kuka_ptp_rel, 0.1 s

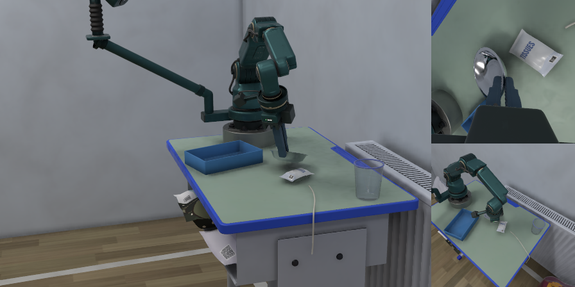R joints 4 48 66 15 86 -57, 288 0 60, -32 27 -91, 69 -59 -42, 5. Camera 1719 -511 532, -93 22 -29, 24 97 -3

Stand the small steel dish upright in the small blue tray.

PTP_REL {A1 2.36, A2 -3.95, A3 3.91, A4 -0.05, A5 -0.14, A6 0.26}
GRIP(0.0)
